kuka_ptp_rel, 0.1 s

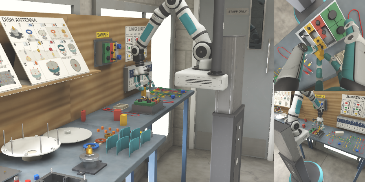R joints 3 28 117 1 47 -9, 470 -19 132, -21 3 -98, 97 8 -21, 28, tips 0 -21 146, 97 -32 141, 13 18 146, -13 18 146, -97 -32 140. Torso joints 778. Base. Camera -515 1938 540, 46 -87 -19, -88 -47 0

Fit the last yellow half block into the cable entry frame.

PTP_REL {A1 0.02, A2 0.29, A3 -0.05, A4 0.00, A5 -0.25, A6 -0.03}
GRIP(13.0)
SET_ring({ring_x 1.1, ring_y -0.1, ring_z 0.7})
